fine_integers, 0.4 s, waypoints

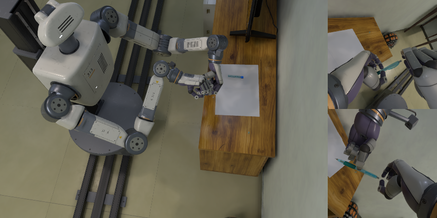R 571 66 662, 58 -42 -69, 80 46 39, 1, tips 17 35 106, 18 59 108, 7 44 74, -10 41 66, -21 40 59. L 546 121 605, -50 -75 -43, -81 24 53, 0, tips 18 -35 106, 19 -55 108, 6 -45 62, -10 -43 56, -22 -42 51. Base. Camera 757 -555 1856, -25 39 -89, 93 34 -12
57085,6623,66202,13196,19316,-257,96,1737,3531,10637,1848,5904,10842,657,4350,7411,-975,4051,6592,-2148,3950,5921,54640,12088,60515,14574,-14045,2263,46,1786,-3484,10585,1895,-5539,10791,645,-4520,6247,-1033,-4320,5587,-2198,-4151,5115,0,0,0

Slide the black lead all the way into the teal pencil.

57281,5935,67000,13197,19317,-256,119,1740,3539,10637,1845,5899,10834,656,4357,7429,-978,4068,6586,-2126,3945,5886,54406,12863,60514,14574,-14047,2264,36,1803,-3976,10355,1985,-5022,10491,647,-4522,6239,-1069,-4278,5527,-2127,-4069,5187,-3,19,0
